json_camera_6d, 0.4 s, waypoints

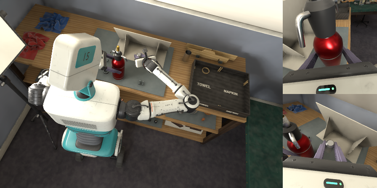R -20 -266 1321, -32 -41 85, 94 -24 23, 33. L -162 -201 1373, 76 22 61, 9 89 -44, 93. Base. Camera 1271, 10 -45 -89
{"right": {"position": [-0.020, -0.266, 1.321], "rotation": [-0.113, -0.877, -0.467, 0.942, -0.245, 0.231], "gripper": 0.033}, "left": {"position": [-0.162, -0.201, 1.373], "rotation": [0.641, -0.391, -0.661, 0.091, 0.894, -0.439], "gripper": 0.093}, "base": [0.000, 0.000, 0.000]}

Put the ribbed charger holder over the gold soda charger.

{"right": {"position": [-0.072, -0.322, 1.179], "rotation": [-0.185, -0.851, -0.491, 0.891, -0.356, 0.280], "gripper": 0.000}, "left": {"position": [-0.162, -0.200, 1.374], "rotation": [0.642, -0.391, -0.659, 0.092, 0.893, -0.441], "gripper": 0.083}, "base": [0.000, 0.000, 0.000]}
